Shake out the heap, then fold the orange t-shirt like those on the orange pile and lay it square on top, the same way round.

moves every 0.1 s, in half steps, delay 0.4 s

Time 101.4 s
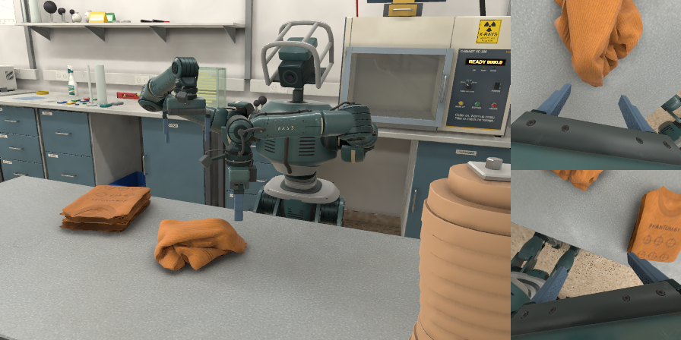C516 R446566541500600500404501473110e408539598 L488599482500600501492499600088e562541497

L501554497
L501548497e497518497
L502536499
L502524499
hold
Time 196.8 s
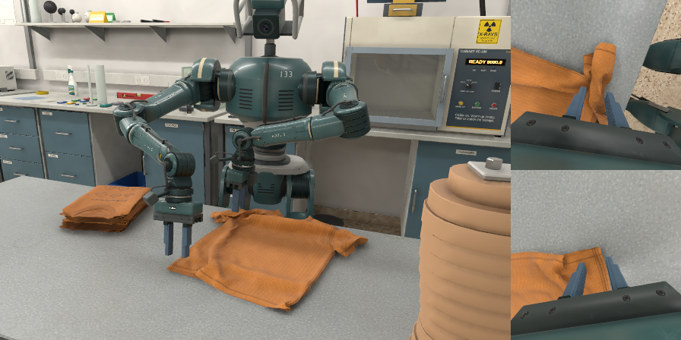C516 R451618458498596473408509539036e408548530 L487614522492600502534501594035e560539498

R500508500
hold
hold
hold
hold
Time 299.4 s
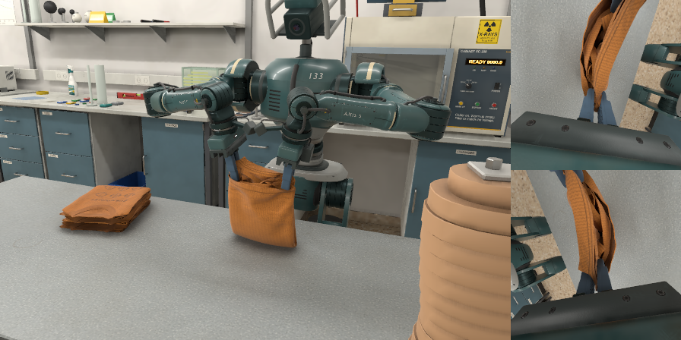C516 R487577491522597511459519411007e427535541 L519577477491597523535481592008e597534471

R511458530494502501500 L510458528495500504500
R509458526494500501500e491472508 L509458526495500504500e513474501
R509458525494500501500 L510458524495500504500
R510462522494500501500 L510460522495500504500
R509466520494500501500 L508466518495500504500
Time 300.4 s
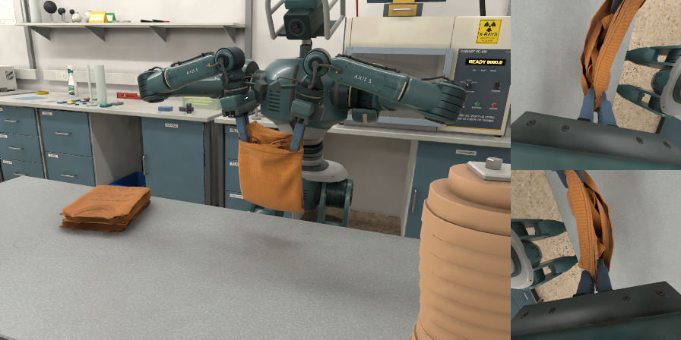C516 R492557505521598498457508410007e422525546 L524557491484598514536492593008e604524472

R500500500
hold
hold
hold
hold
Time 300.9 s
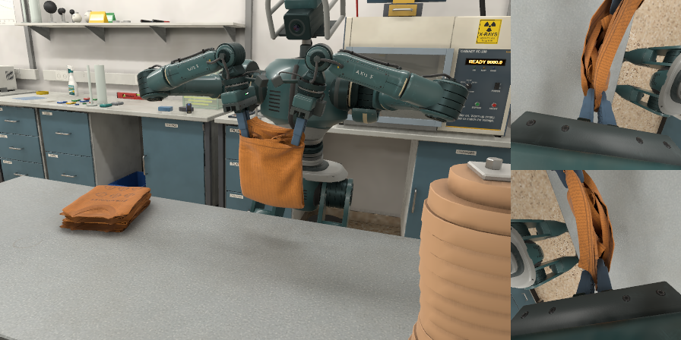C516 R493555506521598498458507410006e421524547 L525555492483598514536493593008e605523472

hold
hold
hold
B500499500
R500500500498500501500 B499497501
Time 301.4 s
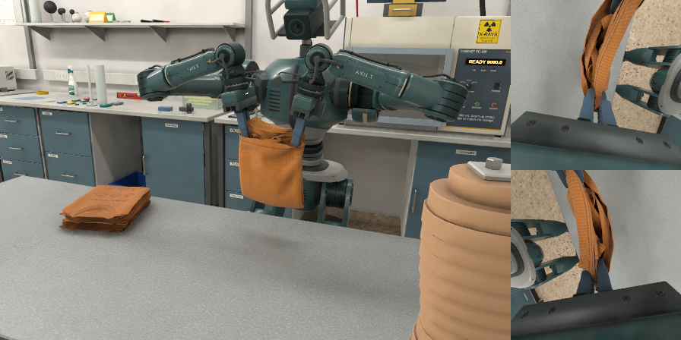C516 R493555506522598498458507410006e421524547 L525555492483598514536493593008e605523472

B499495502
B499492502
B499490502
B498488503
B498486504
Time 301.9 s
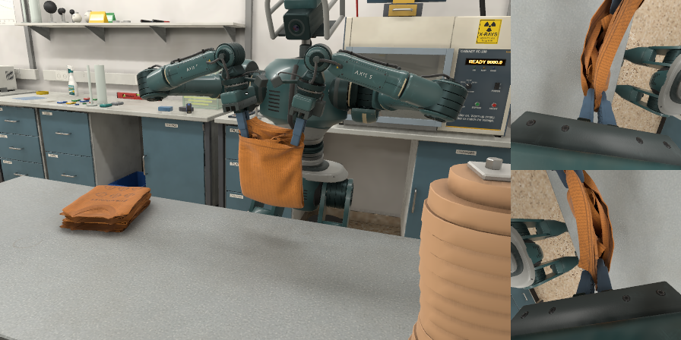C516 R492555507521598497458507410006e421524547 L524555493483598514536493593008e605523473

B498483505
B498481506
B497479506
B496477506
B496475507
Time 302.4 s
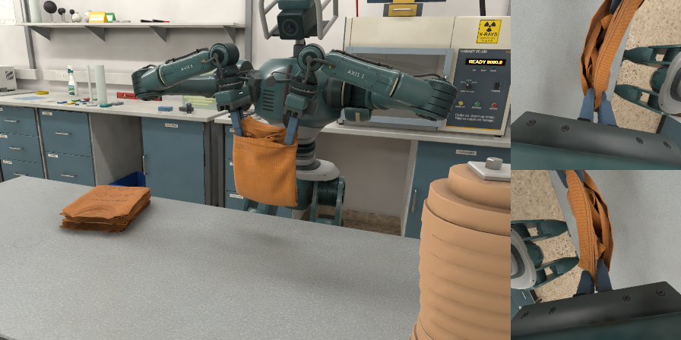C516 R488555509521598498459507409006e417524549 L520555496483598514535493593008e601523476

L498500501 B497473508
B497471508
B496470508
B495468509
B495467509
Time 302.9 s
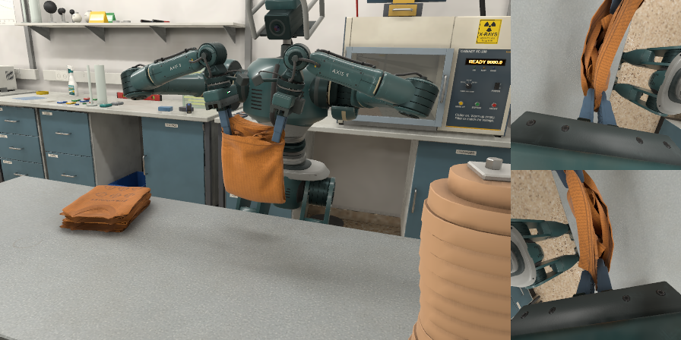C516 R479555514521598498461507408006e408524552 L512555502482598513533493594008e594523484

B495465510
B496464510
B495463510
B495462510
B495461511
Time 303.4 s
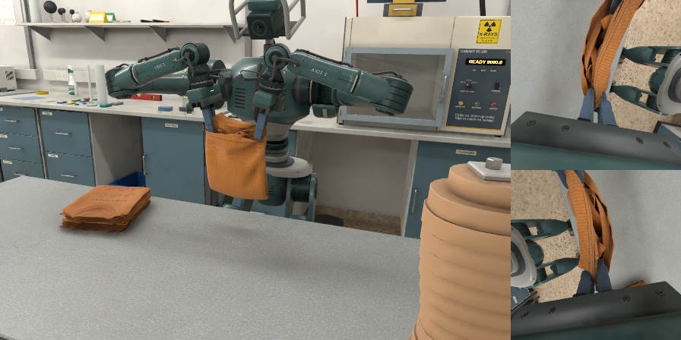C516 R467555521521598499464507407006e395524556 L500555509482598513530493595008e582523493

B495460512
B495459512
B494459511
B494459511
B494458511
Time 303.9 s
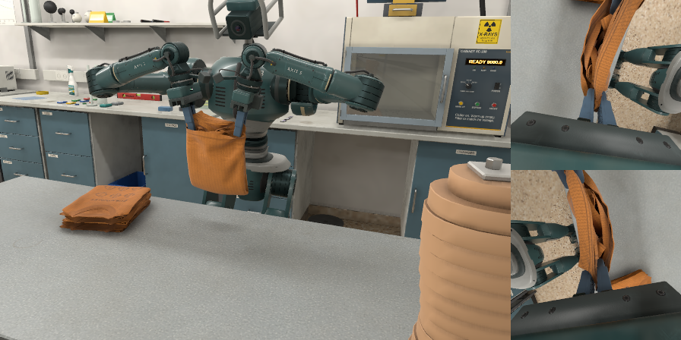C516 R452555528521598500467507406006e378524560 L485555518481598512526493596008e568523505

B495458512
B495458512
B495458512
B494458512
B494459511
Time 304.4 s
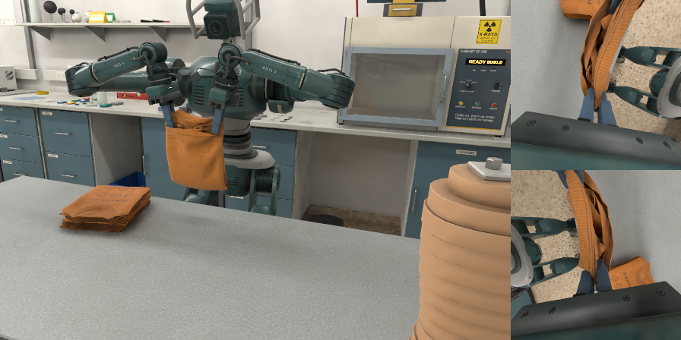C516 R435555535521598500471507404006e361524564 L469555526481598511522493597008e553523517

B495459511
B495460511
B495461511
B495462511
B495462511
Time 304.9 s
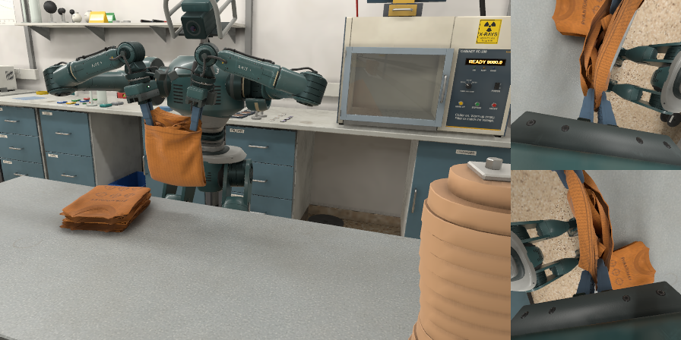C516 R417555542521598501476507403006e339524568 L451555535480598510518493598008e533523531

B495463510
B495465509
B495467509
B496468509
B496469509
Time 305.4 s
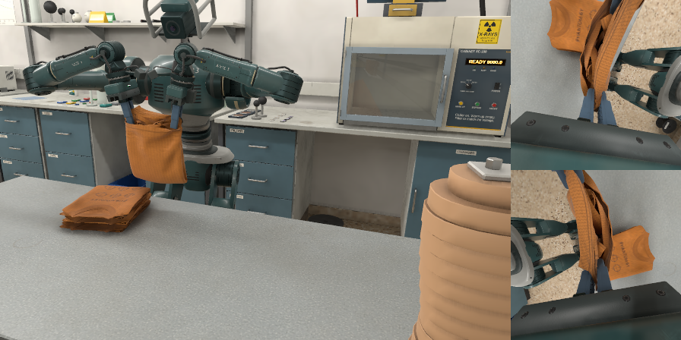C516 R402555547521598502479507402006e325524570 L436555541480598510514493599008e521523539

B496471508
B496473508
B497475507
B497476507
B497478506
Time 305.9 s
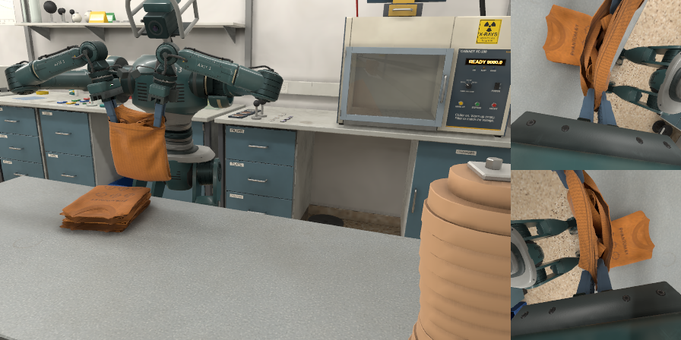C516 R388555551521598503483507402006e310524572 L423555546480598509511493599008e507523547

B497480505
B498483505
B498485504
B498487504
B498490503
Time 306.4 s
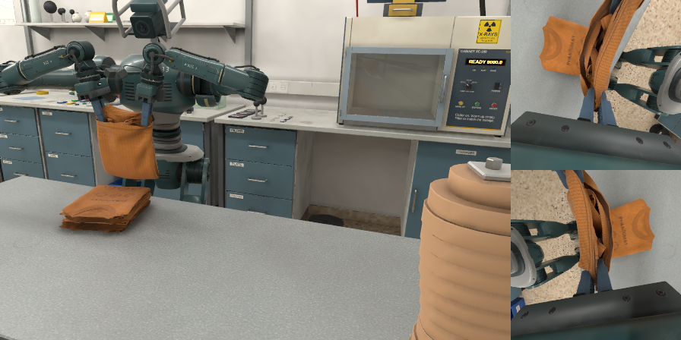C516 R378555554521598503485507401006e299524572 L413555550480598509508493599008e496523553

B499492502
B499494501
hold
B500499501
hold
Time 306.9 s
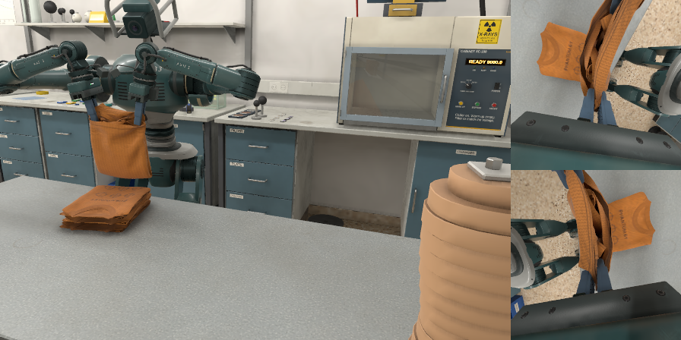C516 R372555556521598504486507401006e292524573 L407555552480598508507493600008e489523557

hold
hold
hold
hold
hold
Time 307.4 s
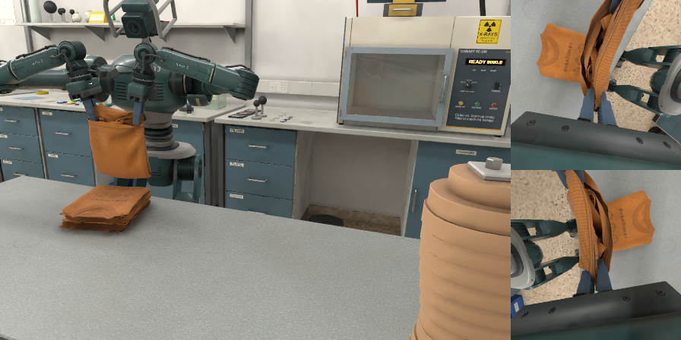C516 R372555555521598504487507401006e291524573 L406555552479598508507493600008e489523557

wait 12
R499506498 L499506498
R498514495502498499500 L497514497502498499500
R496522491 L497522497502496499500
R495526489502496499500 L496526495503496501500
R495528489504496500500 L498528495504496500500
R497528488504494500500 L497530493504494498500
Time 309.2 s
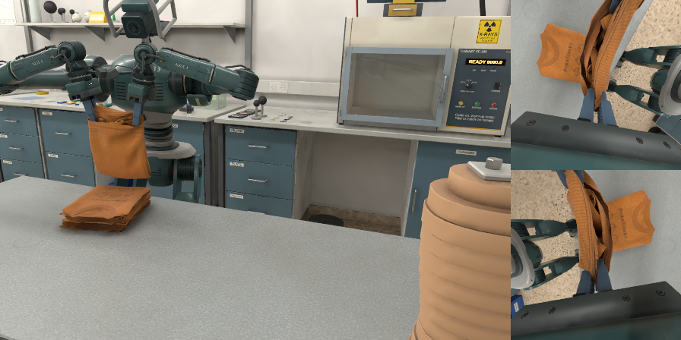C516 R372556555521598504487507401006e291524573 L406556552480598508507493600008e489523557

R496530486504494500500 L496532491504494498500
R494530485504496500500 L495530489504494500500
R495528478506498499500 L496528486506496499500
R498526475511498500500 L497526479510498498500
R500526470513498501500 L500528470514500498500
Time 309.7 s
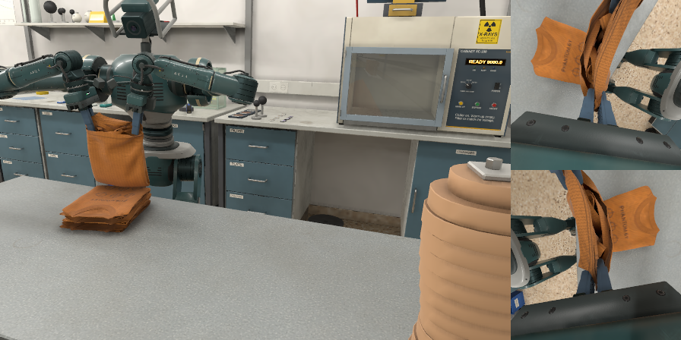C516 R371563552521597508490510401006e291528573 L405563550480597511503490599008e488527556

R500528465515500500500 L501528462514500498500
R501528462515500500500 L500528461514500498500
R500528461516500502500 L500528461514500498500
R500532461514500503500 L500532461514500498500
R500534461513500501500 L499536459514500498500
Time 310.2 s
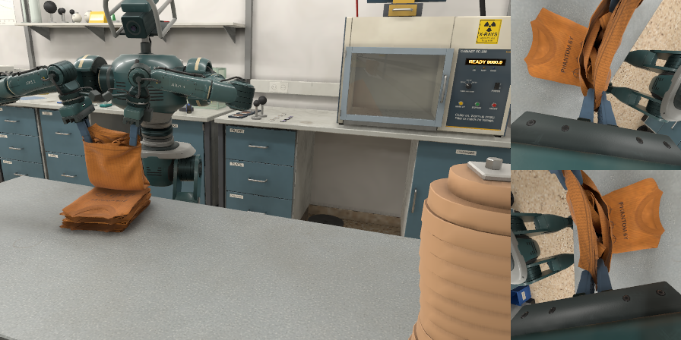C516 R370570546521596517492519402006e293532572 L405570545481596519501480598008e486531555

R499536459513500501500 L497538458514502498500
R497538458513500501500 L499538457514502496500
R499542459513500501500 L499542457514500496500
R499544459513500501500 L499542459514500496500
R499546459513500501500 L499546459513502499500
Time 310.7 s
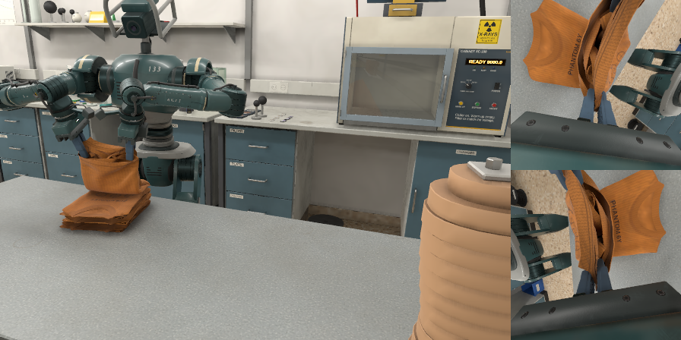C516 R370578536520593530492533406006e301536567 L404579534483593532501467594008e480536553

R499548459513500501500 L499548459512502497500
R499548463512498501500 L499548463512502497500
R502544469510500502500 L499544468510502498500
R500538476508500503500 L500540476507500497500
R499532483505500502500 L501532482505500496500
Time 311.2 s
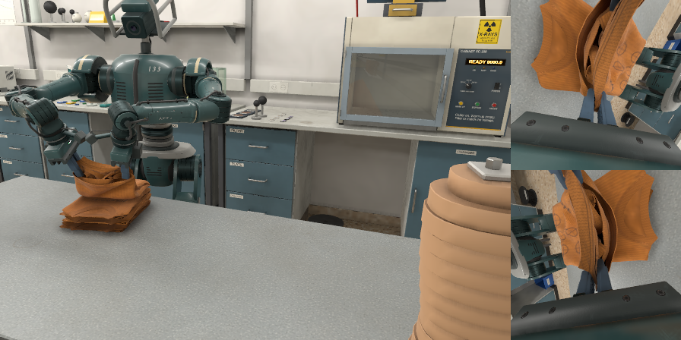C516 R369590525520588542491545411006e313540563 L404590523485588544502455590008e469540550

R498528486503500501500 L501526487503500497500
R499524487503500501500 L499524487504502498500
R500518491 L500520491
R500514496503500501500 L499514494
R498508496501500502500 L501508497
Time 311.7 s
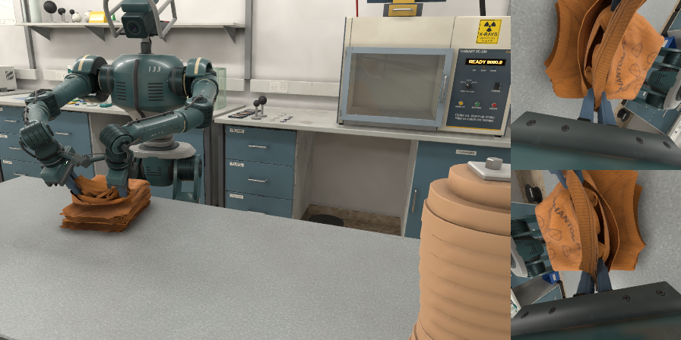C516 R369600518518585549491551415006e330543560 L404600516488585551502449586008e455544549

hold
hold
R500500500
hold
hold
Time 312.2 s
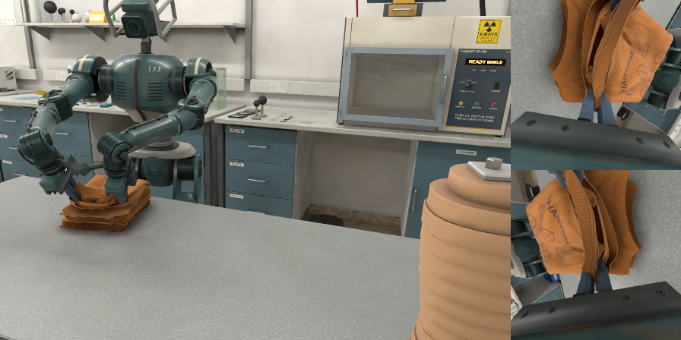C516 R369604516517584551491553415006e340544560 L404604515489584552502447585008e448545549

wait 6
R500500500502500499500
hold
hold
hold
hold
hold
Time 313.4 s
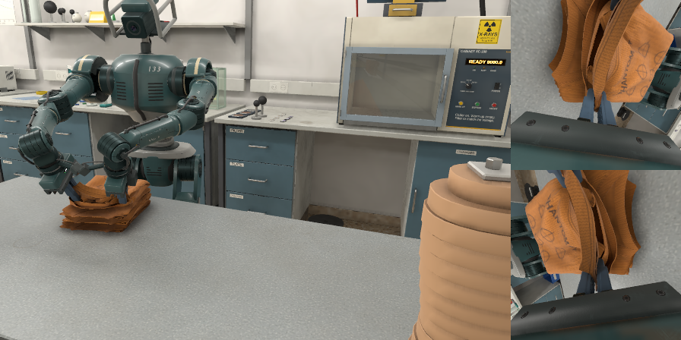C516 R369604516517584551491553416006e341543560 L404604515489585552502448585008e449545549

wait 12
R500502496494500501510 L500502496496500500509
R499504492489500500522 L500504489491502500520
R495504489485500500500 L500506485487502499500e513490499
R497504484483502501531 L499506483482502499518
R496504482478502501500e452494501 L500504480478500501500
R498504481478502501528 L499502478477502501509
R496502480478504501500 L499502478477502503500
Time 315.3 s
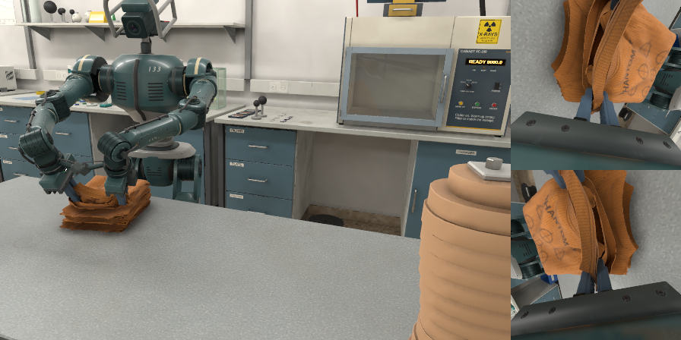C516 R369604516517586548491549414006e337544560 L404604514489586550502450587019e449545549

R495502478481504502500 L497504479481502502500
R496502480486502502500 L498504481486502502500
R496504482489502500500 L496502482491502500500
R495506483492502501500 L498504481494502501500
R495506483494502501500 L498506481
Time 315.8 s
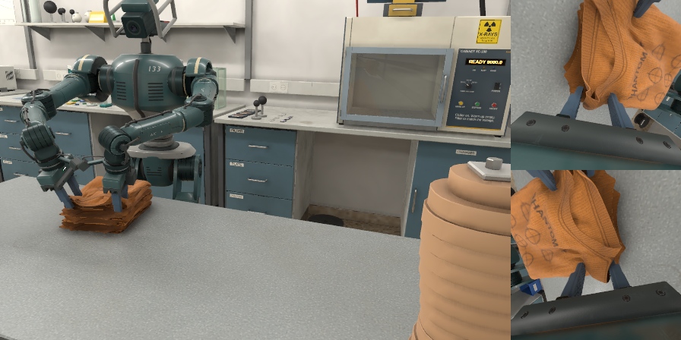C516 R368605510517594529488531406046e324543561 L404605508489594532504469595046e457543549

R496504482496500500500 L498506481496502502500
R496502482494500501500 L500504480496502500500
R496500480492500501500 L499502478494500501500
R495500478492502501500 L499500477494500501500
R496500476492500501500 L498500475492500501500
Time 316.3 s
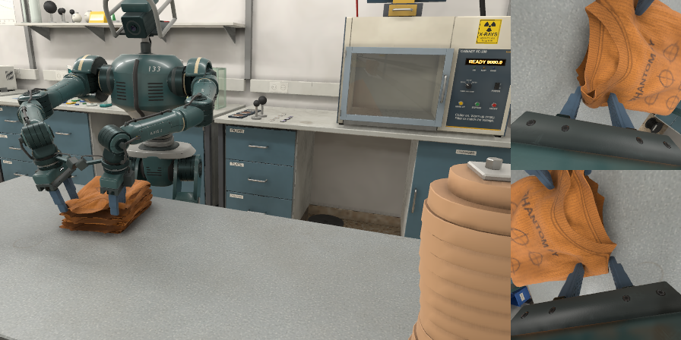C516 R367606506516596521487523404046e324543561 L403606504489596526506475597046e455543549

R498498475491500500500 L498500475491500500500
R497498477491500500500 L499498477494500501500
R497498484494500501500 L499498483494500501500
R499500492496500502500 L500500489
hold
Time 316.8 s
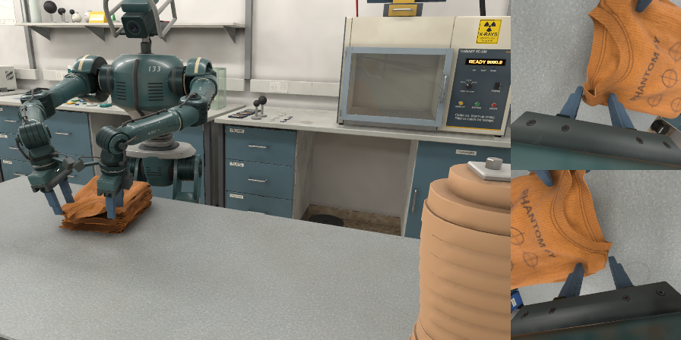C516 R366606501515598515486517402046e327542560 L403607498489597521507480598046e450542548

hold
hold
hold
hold
hold
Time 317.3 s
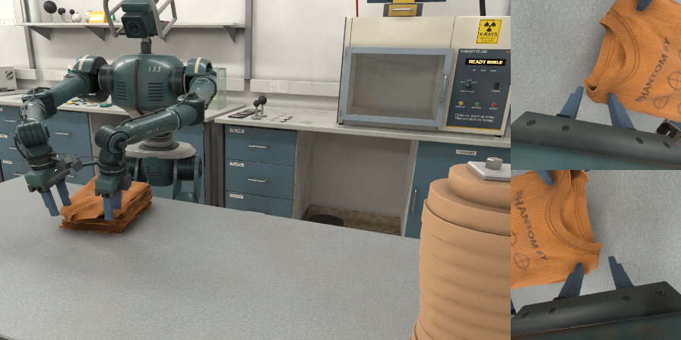C516 R365606497515598511486513402046e328542560 L403606495488598517507484598046e449542548

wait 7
R500486500498498501508 L498486501497502499508
R501472502496496502516 L499472503496504500516
R502462504495496502500 L498462505491504500500
R503464512495496502526 L500464511491504500529e540478498
R508470529493496503500e451482508 L499468527489504500500
R510478548492498501535e438484512 L498476546489502500535
R516484567494500501500 L500484565490500502500
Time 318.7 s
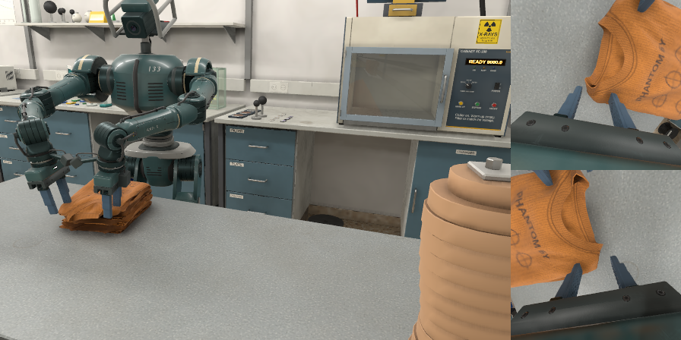C516 R365603498514599509488511401057e326541560 L403603495489598515508485599054e450541548

R518490575496500500518 L501490572493500503518
R516498567 L498498566
R514508553 L498506555
R512514538 L499514542
R508518529 L500518530
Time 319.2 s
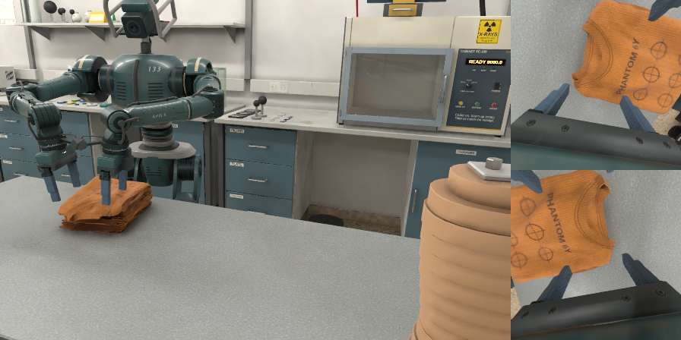C516 R368596507512599503489504401097e313537562 L403596504489599506510495599097e466537549

R504520518 L499522518
R501524508 L500524509
R501526502 L499526503
R501526502 L500524500
R501522502 L501520502
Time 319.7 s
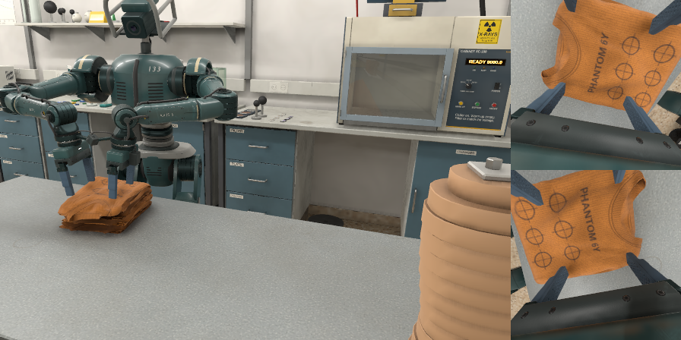C516 R371598520512599502490503401106e306539565 L402598517488599504510497599106e474538551

R499516503 L501514502
R501508506 L501508506
R500504509 L500504509
R499502513 L500502515e504494500
R499500518 L500500520
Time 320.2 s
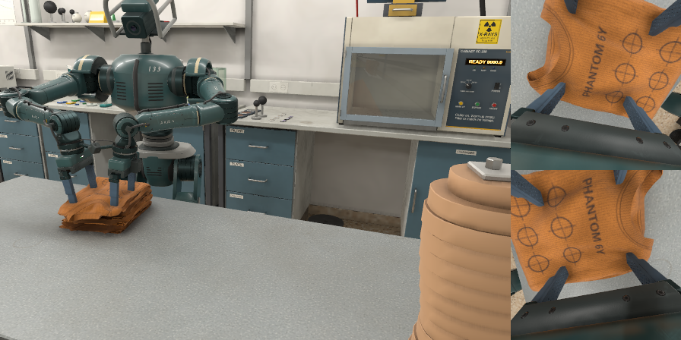C516 R371604521512599502490504401106e306542566 L402604518488599505511497599106e474541552

R499500522 L500500524
R500500524 L500500524
R500500524e485496506 L500500524
R500500524e485494506 L500500524
R499498522e489496505 L500500524
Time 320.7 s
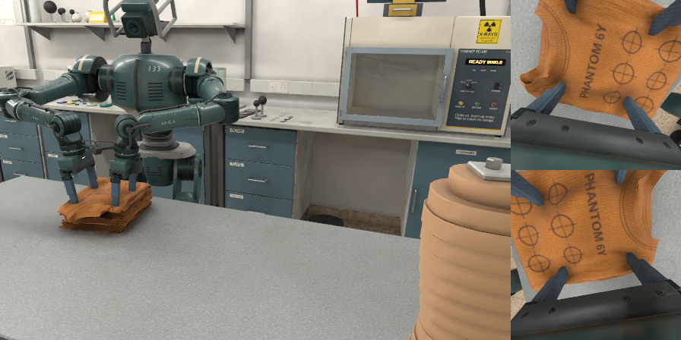C516 R371605524512599502490503401107e304543567 L402605521488599504511497599107e475541552

R500500520e491496504 L498500520
R498500516e493498503 L498500516
R499500512 L500500511
R501500506 L501500506
hold
